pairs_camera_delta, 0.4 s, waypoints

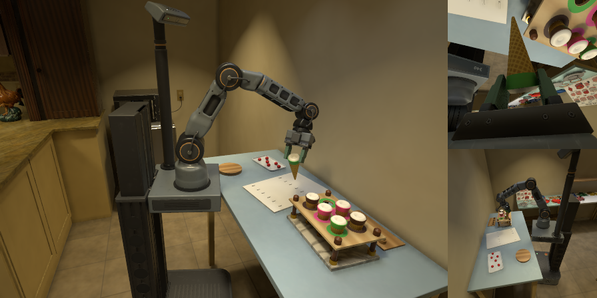R 277 36 1017, -26 97 1, 80 22 -56, 50. Base. Camera 1522, 1 -93 -37

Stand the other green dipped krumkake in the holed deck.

position x=-1 y=-1 z=+0 rotation rx=+0.5 ry=+0.2 rz=-0.3 grip=-5 | base forward=+45 left=+3 turn_left=+8.1
